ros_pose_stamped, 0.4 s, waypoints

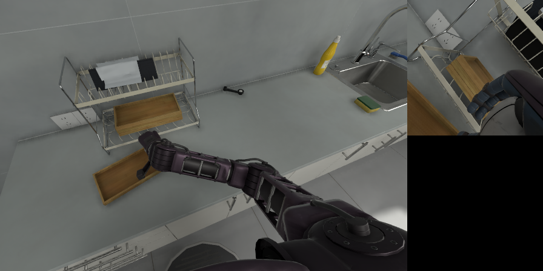R 518 74 912, 36 6 -93, 85 39 35, 24, tips 13 21 104, 17 57 105, 4 58 105, -10 58 102, -23 60 92. Base. Head -16 52. Camera 123 -22 1439, 59 -17 -79, -27 -96 0
pose: {position: {x: 0.5178, y: 0.0738, z: 0.9122}, orientation: {x: 0.536, y: 0.824, z: 0.126, w: 0.135}}
gripper: {position: 0.0240}
thumb: {thumb_x: 0.0130, thumb_y: 0.0211, thumb_z: 0.1040}
index: {index_x: 0.0172, index_y: 0.0574, index_z: 0.1049}
middle: {middle_x: 0.0036, middle_y: 0.0579, middle_z: 0.1048}
ring: {ring_x: -0.0104, ring_y: 0.0579, ring_z: 0.1019}
little: {little_x: -0.0232, little_y: 0.0601, little_z: 0.0917}
base: {forward: 0.0000, left: 0.0000, turn_left: 0.000}
head: {pan: -0.276, tilt: 0.909}

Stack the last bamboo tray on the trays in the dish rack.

pose: {position: {x: 0.4341, y: 0.1335, z: 0.8587}, orientation: {x: 0.463, y: 0.873, z: 0.116, w: 0.105}}
gripper: {position: 0.0244}
index: {index_x: 0.0172, index_y: 0.0573, index_z: 0.1050}
middle: {middle_x: 0.0030, middle_y: 0.0580, middle_z: 0.1048}
little: {little_x: -0.0235, little_y: 0.0595, little_z: 0.0917}
base: {forward: 0.0000, left: -0.0001, turn_left: 0.000}
